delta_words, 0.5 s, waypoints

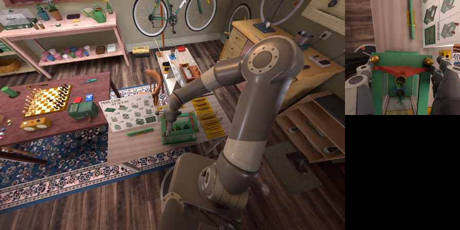R -43 746 388, -26 97 -2, -13 -1 99, 144, tips 0 -86 177, 30 95 176, 0 81 179, -30 95 176. Base. Head 16 58. Camera 946, 0 85 52, 100 0 0

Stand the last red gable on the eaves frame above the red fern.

R down 2 tipaway 1 open 4t500497500i500500500m500502500r500500500 B500500501 E499500
